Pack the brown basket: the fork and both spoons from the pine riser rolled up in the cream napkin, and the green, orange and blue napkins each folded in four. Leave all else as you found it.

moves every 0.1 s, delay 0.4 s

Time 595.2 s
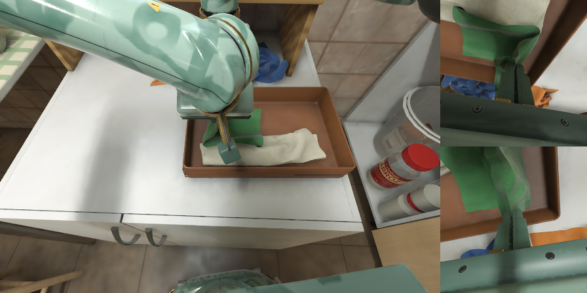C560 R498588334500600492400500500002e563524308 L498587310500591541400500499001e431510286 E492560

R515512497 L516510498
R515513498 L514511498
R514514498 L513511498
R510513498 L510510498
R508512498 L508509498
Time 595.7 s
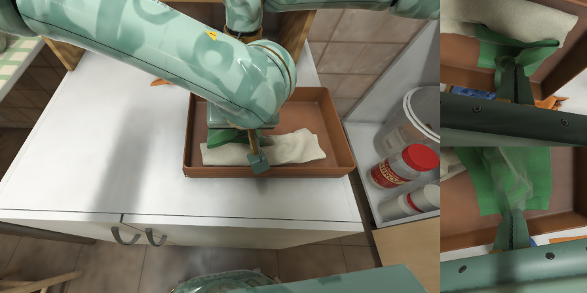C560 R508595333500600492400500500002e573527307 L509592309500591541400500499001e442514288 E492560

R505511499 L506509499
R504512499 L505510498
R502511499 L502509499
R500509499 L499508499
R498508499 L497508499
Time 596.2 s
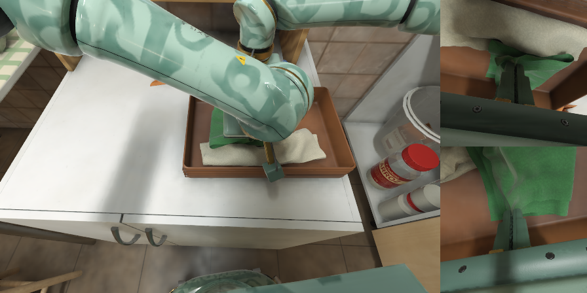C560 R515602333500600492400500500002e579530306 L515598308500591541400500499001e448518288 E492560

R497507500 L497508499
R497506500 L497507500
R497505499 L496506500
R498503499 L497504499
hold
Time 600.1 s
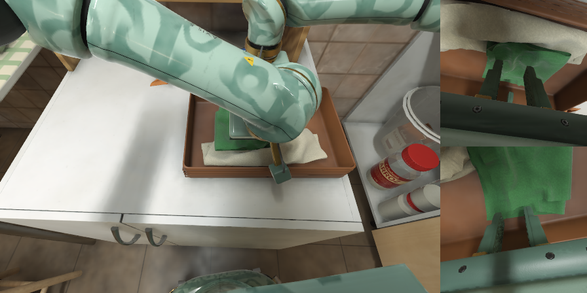C560 R518600333500600491400500500030e582529305 L517598307501592539400501500031e450519288 E492560

R522488494502517498500 L460492510498515507500
R517490492502517498500 L463495511497516507500
R512493488501517499500 L467497513497516506500
R508494484501517499500 L471497515498516506500
R507494480502518499500 L473498516498517506500
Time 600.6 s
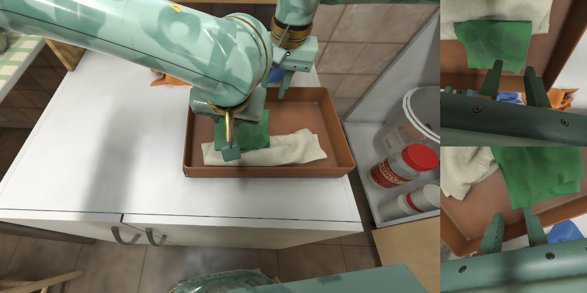C560 R529590332500600494402501522030e592524301 L501589311502594535402494521031e432515288 E492560

R506494477502518499500 L475498516498517506500
R504496475502517499500 L477499517499516506500
R503496473501517500500 L480499517499516506500
R501496471501518500500 L485499517498517506500
R499496470500518500500 L489500517498517506500
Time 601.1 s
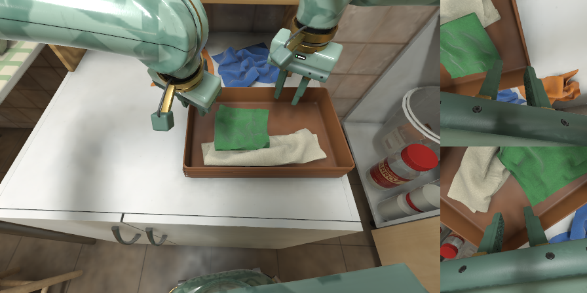C560 R535586324500600498414501552030e600522296 L484587319502595530414486550031e415519285 E492560

R493496467499517499500 L493501517498517506500
R487497466499516499500 L495501515498515506500
R483497469500513500500 L497502513498513506500
R484498474500510500500 L499502510499510505500
R488498481499507500500 L499501506500506503500
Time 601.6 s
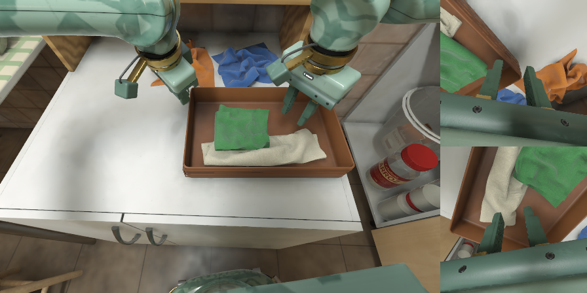C560 R535584309500600500435500576030e606523292 L476587328501596526435480574031e409524284 E492560

R491499487499504500500 L500500503500503502500
L500500501
R499500498
hold
L500499500
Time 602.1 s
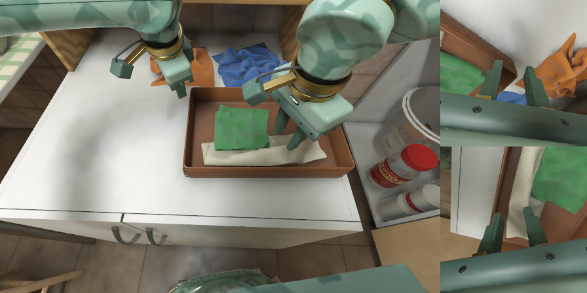C560 R529583296501600500451501587030e601523296 L475588333498597524451478585031e412526285 E492560

B500501500
B501507497
B502519492
B503532486
B504544482
B506554478
B507560475
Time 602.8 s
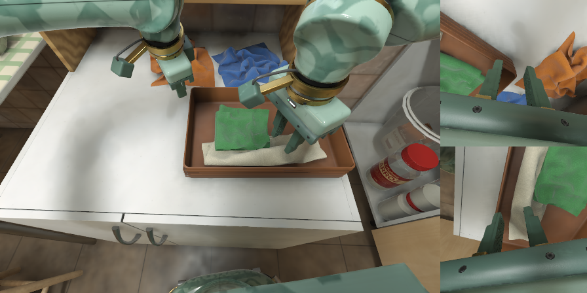C560 R527583295501600499452501588030e599523296 L475588334497597524452478585031e412526286 E492560

B507563473
B507563474
B507561474
B506554477
B505545481
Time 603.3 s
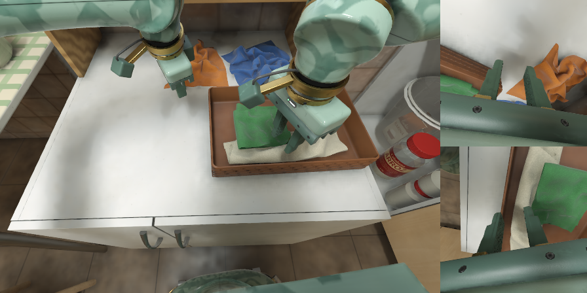C560 R527583295501600499452501588030e600523297 L475588334497597524452478585031e413526286 E492560

B503533486
B502520492
hold
hold
hold
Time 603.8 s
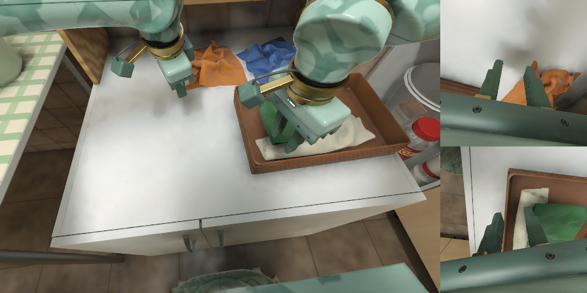C560 R528583295501600499452501588030e600523297 L475588334497597524452478585031e413526286 E492560

hold
R499499499
hold
hold
R500499506501496500495 L500500501501501500495
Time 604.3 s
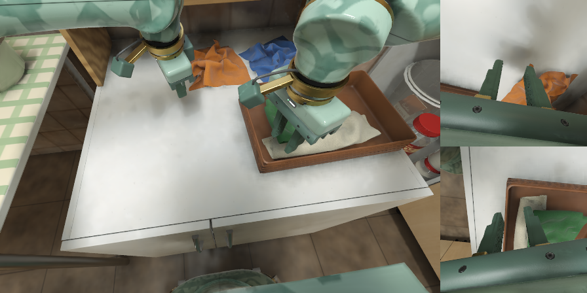C560 R527583295501600499452501588030e600523297 L475588334497597524452478585031e413526286 E492560

R499500513503492500500 L500501503501502501500
R498500521505488501495 L501502506501503501495
R497500526506485501495 L501502507502504502500
R497500529506483500495 L501503508503504502495
R497501530506483500495 L501503509503505502500
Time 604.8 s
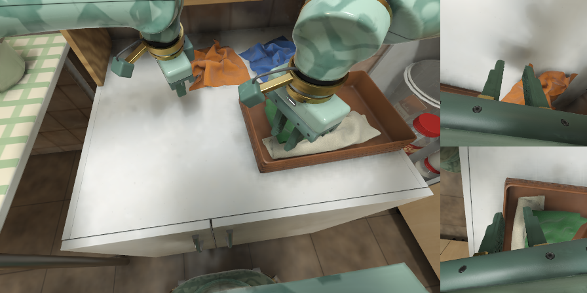C560 R527583297501600500448500586025e600523297 L475588334497597524453477585027e413527286 E492560

R497501531507483500494 L502504510502505501494
R497501531507483499500 L502504510502505502500
R496501532507483498500 L501504510502504502500
R496502532507483498500 L501504510503504502500
R495502531507483498500 L502505511503504502500
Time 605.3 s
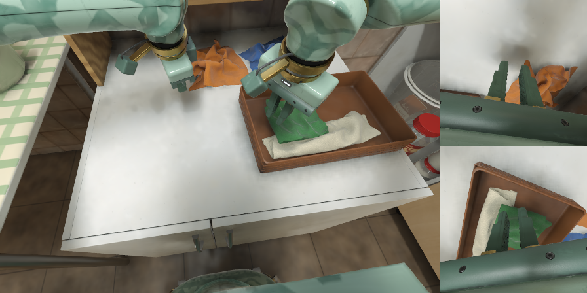C560 R526584311498599510427492567012e599522297 L475590339496596528461473588011e415529287 E492560

R495502530506483498500 L503505511502505502500
R496503530506483497500 L502504511502505502500
R495504530507483497500 L502504511502504502500
R495505531507483496500 L503505511502504501500
R495506532506484496500 L503505512503504502500
